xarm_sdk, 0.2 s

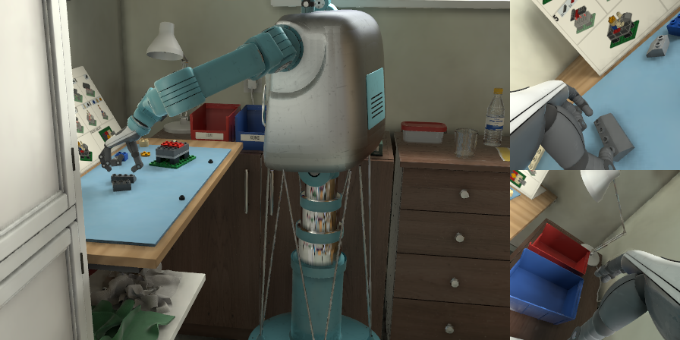R 300 -468 284, 0 0 -100, 100 0 0, 96, tips 15 -12 123, 21 106 124, 4 106 125. L 464 358 39, 0 1 -100, -94 -35 0, 36, tips 15 -12 112, 15 -82 113, 6 -44 74. Base. Camera -590 1696 557, 41 -86 -29, -90 -43 0
right.set_servo_cartesian([300.1, -467.6, 284.2, -180.0, 0.0, 90.0])
right.set_gripper_position(850)
right.move_thumb(15.0, -12.0, 123.1)
right.move_index(21.2, 105.6, 124.3)
right.move_middle(4.1, 106.3, 125.3)
left.set_servo_cartesian([463.6, 357.8, 39.4, -179.9, 0.3, -69.7])
left.set_gripper_position(318)
left.move_thumb(15.1, -11.8, 111.9)
left.move_index(14.8, -81.9, 113.1)
left.move_middle(6.1, -43.6, 73.8)
base.move(0.0, 0.0, 0.0)

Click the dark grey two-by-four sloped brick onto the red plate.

left.set_servo_cartesian([461.9, 356.3, 34.9, -180.1, -0.1, -70.4])
left.set_gripper_position(314)
left.move_thumb(14.9, -12.1, 111.9)
left.move_index(14.8, -81.8, 113.2)
left.move_middle(6.1, -43.4, 73.0)
